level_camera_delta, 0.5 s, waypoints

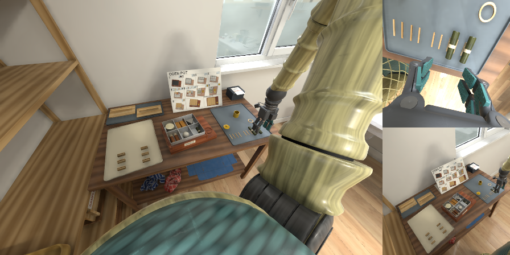R 429 563 543, 3 99 -11, 96 0 28, 68. Head -33 46. Camera 651, 0 72 70, 100 0 0

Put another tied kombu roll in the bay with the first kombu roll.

R501558501501500501462 E501500
